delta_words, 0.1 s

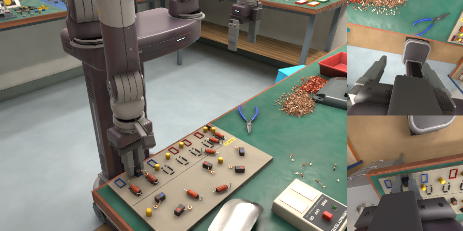R -100 499 549, 0 100 0, 73 0 69, 19. L 221 324 944, -1 100 0, -72 0 -69, 94. Base. Camera 526, 0 54 84, 100 1 0

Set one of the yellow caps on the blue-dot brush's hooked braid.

R left 1 up 6 tipaway 0 open 7 L right 0 B500500500
